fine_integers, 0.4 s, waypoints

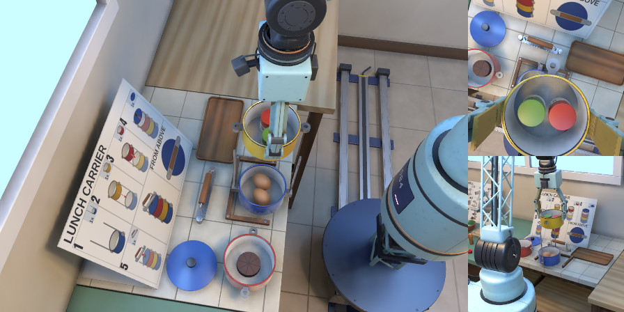R 528 59 1129, 0 -3 -100, 14 -99 3, 123. Camera 542 559 1836, 7 -50 -86, -99 -15 1
52777,5914,112917,31052,2246,36,12297

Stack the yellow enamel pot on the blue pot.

52712,8987,112852,31414,749,63,11210
